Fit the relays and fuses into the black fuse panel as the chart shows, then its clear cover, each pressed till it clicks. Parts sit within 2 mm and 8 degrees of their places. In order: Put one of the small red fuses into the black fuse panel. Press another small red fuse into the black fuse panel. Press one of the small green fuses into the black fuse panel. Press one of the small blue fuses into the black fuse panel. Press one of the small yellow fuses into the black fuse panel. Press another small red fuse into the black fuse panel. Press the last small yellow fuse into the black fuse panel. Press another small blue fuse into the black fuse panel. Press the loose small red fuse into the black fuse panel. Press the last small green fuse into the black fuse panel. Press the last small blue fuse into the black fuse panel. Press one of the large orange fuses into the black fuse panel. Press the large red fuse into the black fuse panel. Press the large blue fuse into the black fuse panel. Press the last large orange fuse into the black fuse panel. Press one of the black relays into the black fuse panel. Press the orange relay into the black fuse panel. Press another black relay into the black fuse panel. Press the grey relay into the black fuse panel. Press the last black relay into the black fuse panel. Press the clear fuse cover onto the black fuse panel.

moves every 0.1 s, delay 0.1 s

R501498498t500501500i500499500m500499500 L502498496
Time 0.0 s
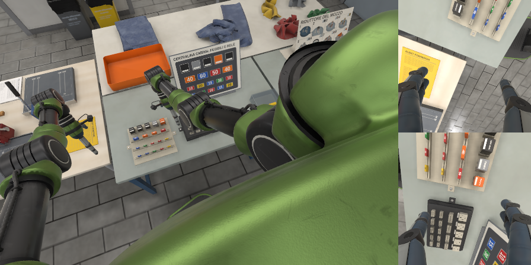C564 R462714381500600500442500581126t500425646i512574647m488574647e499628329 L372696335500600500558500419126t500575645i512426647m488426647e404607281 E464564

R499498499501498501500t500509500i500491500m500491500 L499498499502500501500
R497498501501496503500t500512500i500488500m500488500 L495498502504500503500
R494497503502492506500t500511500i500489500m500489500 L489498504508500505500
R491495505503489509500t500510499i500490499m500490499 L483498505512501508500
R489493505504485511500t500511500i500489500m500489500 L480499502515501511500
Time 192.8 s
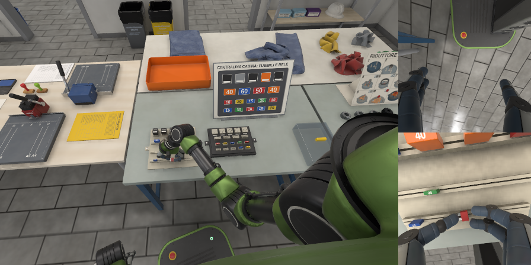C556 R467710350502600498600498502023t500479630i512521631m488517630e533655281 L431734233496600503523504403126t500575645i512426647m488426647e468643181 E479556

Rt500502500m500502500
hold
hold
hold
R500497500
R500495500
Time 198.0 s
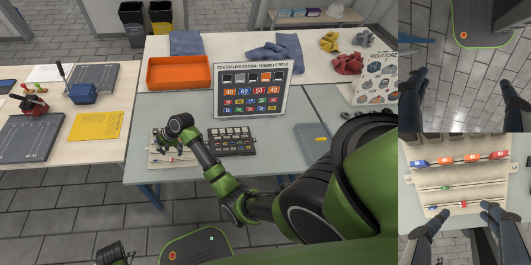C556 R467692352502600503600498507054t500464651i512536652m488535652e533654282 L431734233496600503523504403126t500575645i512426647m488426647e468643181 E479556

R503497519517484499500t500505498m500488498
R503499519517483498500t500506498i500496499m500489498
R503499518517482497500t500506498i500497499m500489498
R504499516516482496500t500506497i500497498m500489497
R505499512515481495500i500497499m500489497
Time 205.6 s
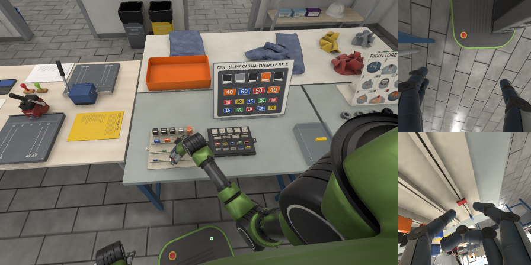C556 R467703350443582491483478404008t500476645i512523647m488479598e544657266 L431734233496600503523504403126t500575645i512426647m488426647e468643181 E479556

hold
hold
hold
R500501499500501500500
R501503499
R501507500
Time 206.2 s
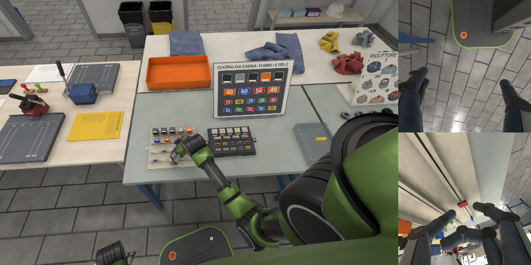C556 R467704350443582492483478404008t500476645i512523647m488479598e544657266 L431734233496600503523504403126t500575645i512426647m488426647e468643181 E479556

R501509500500501500500
R500508500
R500506500
hold
hold
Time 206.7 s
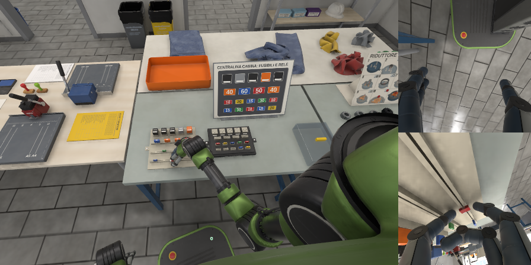C556 R467707350443582492482478404008t500476645i512523647m488479598e544657266 L431734233496600503523504403126t500575645i512426647m488426647e468643181 E479556

hold
Ri500494500
Rt500506501
Ri500494500
Ri500493500
Rt500503501i500493499
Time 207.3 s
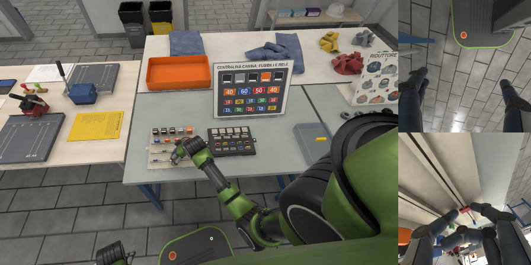C556 R467707350443582492482478404000t500481646i512517647m488479598e544657266 L431734233496600503523504403126t500575645i512426647m488426647e468643181 E479556

Rt500502501i500493499
Rt500502501i500492498
Rt500502500i500492498
hold
hold
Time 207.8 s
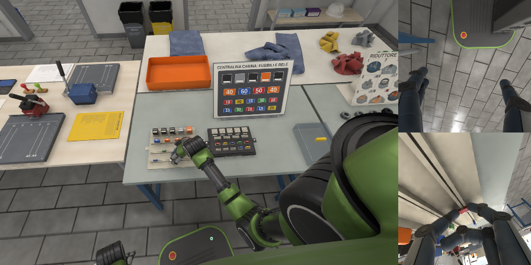C556 R467707350443582493482478404000t500482647i512512647m488479598e544657266 L431734233496600503523504403126t500575645i512426647m488426647e468643181 E479556

R500499499
R500498499
R500495499
R500492500
R500490500i499495498
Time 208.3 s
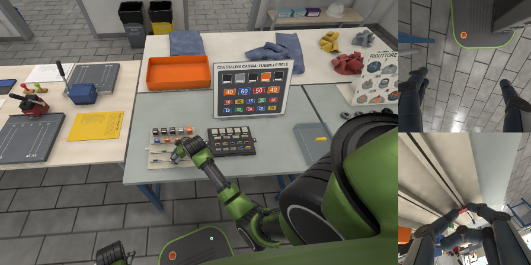C556 R467706350443582492482478404000t500481648i512512647m488479598e544657266 L431734233496600503523504403126t500575645i512426647m488426647e468643181 E479556

R500489500i499495498
R500489500
R500490500
hold
hold
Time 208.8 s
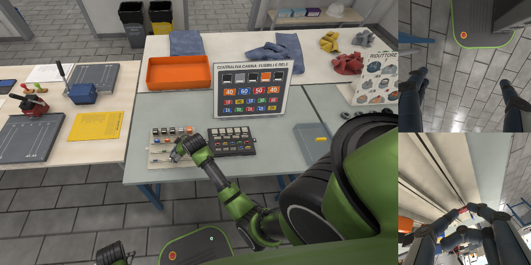C556 R467702350443582492482478404000t500481648i512512647m488479598e544657266 L431734233496600503523504403126t500575645i512426647m488426647e468643181 E479556

hold
hold
R500499499505496496500
R500498499510491492500
R499498498513487489500
R498498498514486487500
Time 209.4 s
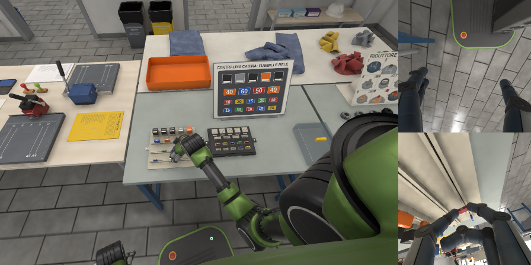C556 R467702350448585494486485402000t500481648i512512647m488479598e544657266 L431734233496600503523504403126t500575645i512426647m488426647e468643181 E479556

R497499497515486487500
R497499498515487487500
R497500497515486487500
R497500496515486487500
R496500496515486487500
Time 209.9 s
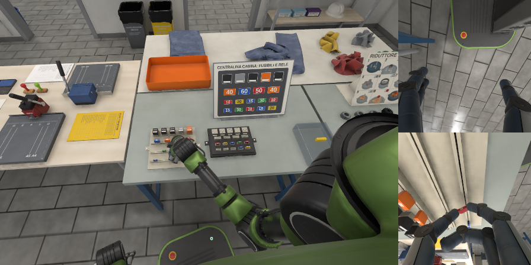C556 R466702350465594504505506400000t500481648i512512647m488479598e544657266 L431734233496600503523504403126t500575645i512426647m488426647e468643181 E479556

R496500496515486488500
R496500496515486488500
R497501496515486488500
R497501496515487487500
R496502496515487487500
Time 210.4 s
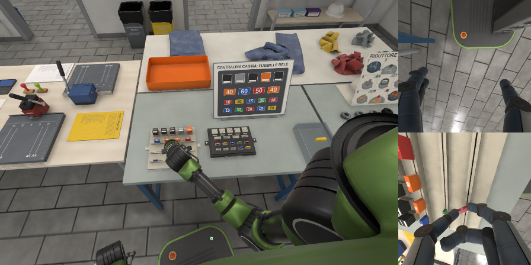C556 R465702348480596519527524407000t500481648i512512647m488479598e545657264 L431734233496600503523504403126t500575645i512426647m488426647e468643181 E479556

R496502496515486487500
R497502496514486488500
R497502497514486488500
R497502496515486488500
R497503497515486487500
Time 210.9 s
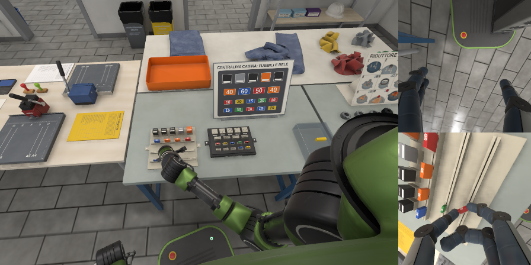C556 R464703348492593536550535421000t500481648i512512647m488479598e546657263 L431734233496600503523504403126t500575645i512426647m488426647e468643181 E479556

R498503496515486487500
R498503497515486487500
R498503496515486488500
R498503496515486488500
R498503496515486488500
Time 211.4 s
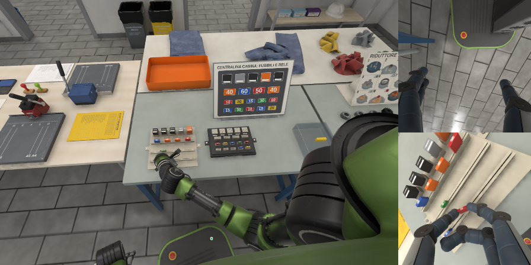C556 R463704347500584555571538441000t500481648i512512647m488479598e549657262 L431734233496600503523504403126t500575645i512426647m488426647e468643181 E479556

R498503497515486487500
R498504497515486487500
R498503498514487487500
R498503497514486487500
R499503498515486487500
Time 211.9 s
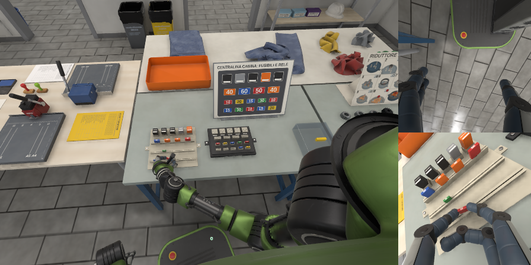C556 R462705346502570571587534464000t500481648i512512647m488479598e551657260 L431734233496600503523504403126t500575645i512426647m488426647e468643181 E479556

R500503498514487488500
R500502498510491492500
R500500499505495496500
hold
hold
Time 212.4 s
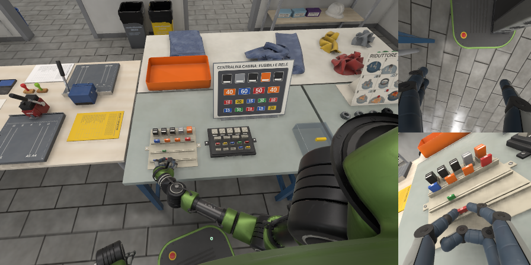C556 R461706346500559581595526481000t500481648i512512647m488479598e553657260 L431734233496600503523504403126t500575645i512426647m488426647e468643181 E479556

hold
R501501500500499501500
R501502501500498502500
R501503501
R501503501
R501503501
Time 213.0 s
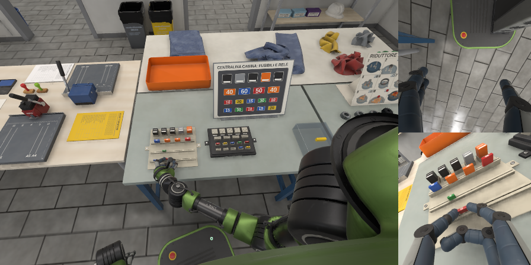C556 R462706346498559581595527483000t500481648i512512647m488479598e553657259 L431734233496600503523504403126t500575645i512426647m488426647e468643181 E479556

hold
R500501501
R500501500
R500501500
hold
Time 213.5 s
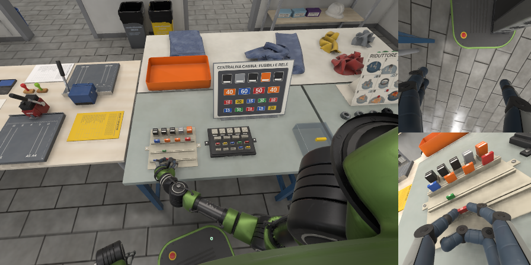C556 R462707346497559581595527483000t500481648i512512647m488479598e553657259 L431734233496600503523504403126t500575645i512426647m488426647e468643181 E479556

R500501499
R500502499
hold
R500502500
hold
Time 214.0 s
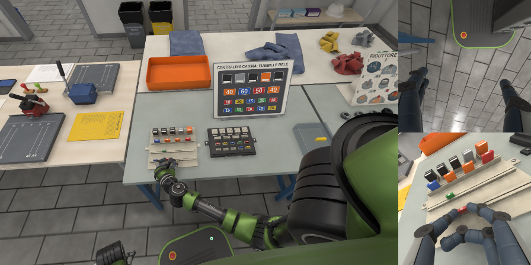C556 R462708346497559581595527483000t500481648i512512647m488479598e553657259 L431734233496600503523504403126t500575645i512426647m488426647e468643181 E479556

hold
R501500500
hold
hold
Rt500493499i500505499
Rt500495498
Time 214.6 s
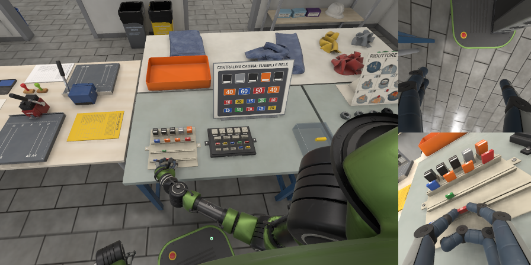C556 R462708346497559581595527483000t500481648i512512647m488479598e553657259 L431734233496600503523504403126t500575645i512426647m488426647e468643181 E479556

Rt500495498
Rt500496499i500507500
Rt500499500i500506501
Rt500501500i500504501
Rt500503500i500502501
